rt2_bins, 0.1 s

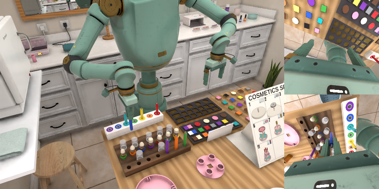R 355 -352 167, 1 -1 -100, -98 18 -1, 12. L 377 162 171, -1 0 -100, 0 -100 0, 110. Base. Camera 951 -650 713, -71 44 -55, 56 83 -6

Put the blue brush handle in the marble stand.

0 111 124 126 128 128 128 254 128 128 128 128 128 128 0 128 128 128
